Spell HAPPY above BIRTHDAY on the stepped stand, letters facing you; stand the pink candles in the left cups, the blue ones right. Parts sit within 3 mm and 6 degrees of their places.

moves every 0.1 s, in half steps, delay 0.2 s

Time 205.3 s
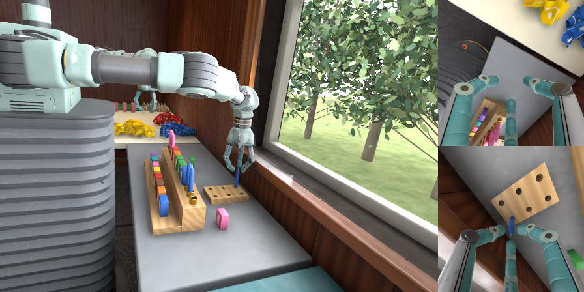C517 R521586458505600501425503566025t500480646i518510647m482510647e482509399 L412559560500600500520500598049t500533646i528483647m472483647e344506580

hold
hold
hold
R500498497
hold
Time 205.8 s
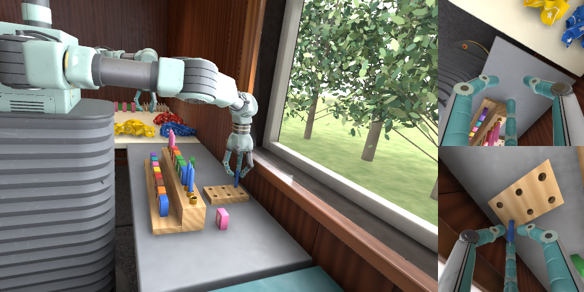C517 R521589458505600501425503566025t500480646i518510647m482510647e482511399 L412559560500600500520500598049t500533646i528483647m472483647e344506580

hold
Rt500503501i496498500m504498500
Rt500504501
Rt500504500i495497500m504498500
Rt500506500i495497500m505498500
Rt500505500i495497500m504498500
Rt500505500i495497500m504497500
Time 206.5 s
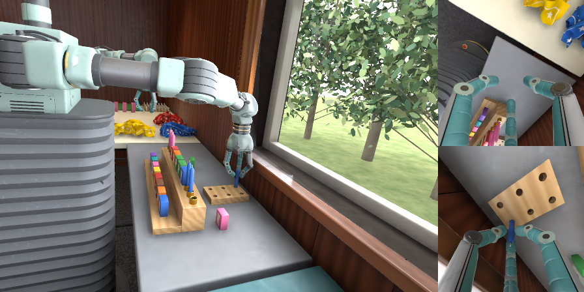C517 R522589458505600501425503566016t500484647i513508647m486508647e482511399 L412559560500600500520500598049t500533646i528483647m472483647e344506580

Rt500501499i498499499m502499499
Rt500504497i494497496m506496496
Rt500508496i490494494m510494494
Rt500509495i489494493m511494493
Rt500509496
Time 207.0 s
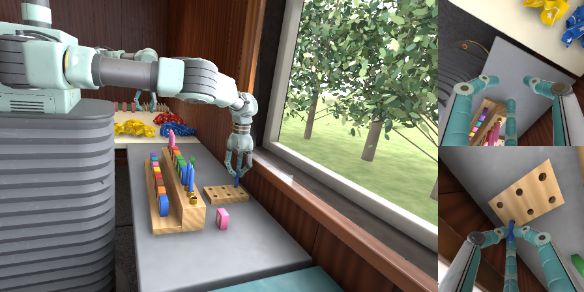C517 R522589458505600501425503566009t500487646i510506647m489506646e482511399 L412559560500600500520500598049t500533646i528483647m472483647e344506580

Rt500508496m510494494
hold
hold
R497478497
R497458497
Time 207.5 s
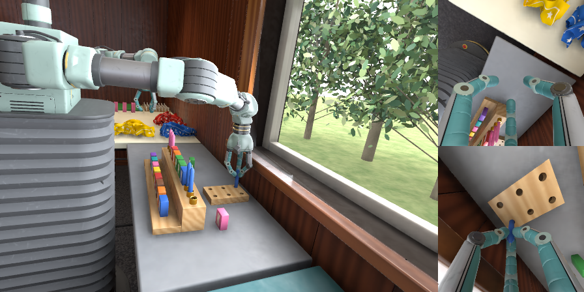C517 R522589458505600501425503566008t500488646i510506646m490507646e482511399 L412559560500600500520500598049t500533646i528483647m472483647e344506580

R497436495
R493426486500502500500
R479416465502506501500
R464414440502508501500
R450418415500510503500
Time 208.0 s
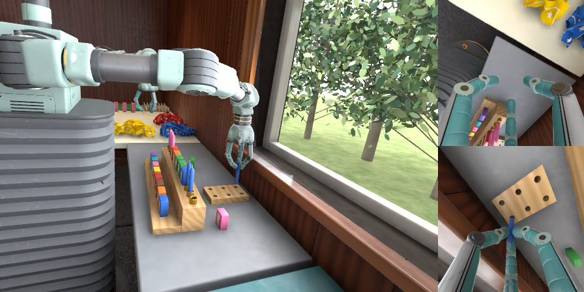C517 R521580457505600501425503566008t500488646i510506646m490507646e482506398 L412559560500600500520500598049t500533646i528483647m472483647e344506580

R440428399500510503500
R433442389499512504500
R431452385499512504500
R430462383499512504500
R428468382499512504500
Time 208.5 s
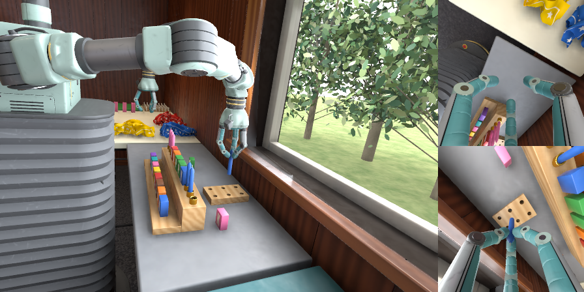C517 R510565437504600501431502572008t500488646i510506646m490507646e480493373 L412559560500600500520500598049t500533646i528483647m472483647e344506580

R428474379499512504500
R427480378499512504500e451488386
R428488379500510503500
R430498383500510503500
R439514401500510503500
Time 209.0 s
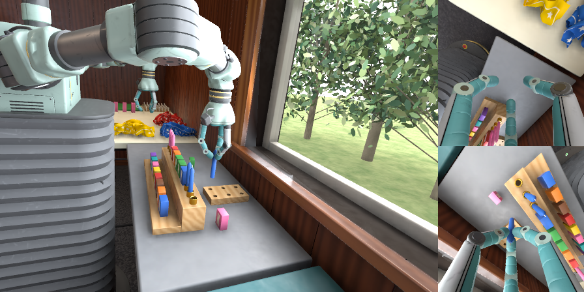C517 R496560414502600501437501578008t500488646i510506646m490507646e471490348 L412559560500600500520500598049t500533646i528483647m472483647e344506580

R452524422
R470528452
R486522476499502502500
R494512492
Rm509493495
